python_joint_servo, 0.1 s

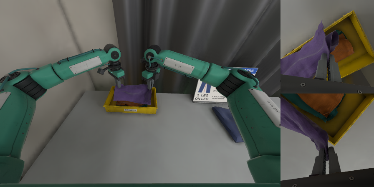R joints 91 23 -81 88 -90 100 22, 621 -62 251, 0 -1 -100, 69 -73 1, 7. L joints 92 32 -82 90 91 -99 12, 633 144 252, 0 0 -100, 73 69 0, 4. Torso joints 632. Base. Head 0 42. Camera 141 4 630, 74 0 -67, 0 -100 0
right.servo_j([1.583, 0.397, -1.407, 1.540, -1.570, 1.747, 0.385])
right.gripper.move(0.007)
left.servo_j([1.600, 0.553, -1.429, 1.576, 1.592, -1.727, 0.212])
left.gripper.move(0.004)
torso.move(0.632)
base.move(0.000, 0.000, 0.000)
head.move(-0.001, 0.733)

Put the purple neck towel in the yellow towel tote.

right.servo_j([1.582, 0.402, -1.406, 1.544, -1.569, 1.746, 0.384])
right.gripper.move(0.008)
left.servo_j([1.601, 0.549, -1.430, 1.575, 1.591, -1.729, 0.214])
left.gripper.move(0.002)
base.move(0.004, 0.026, 0.000)
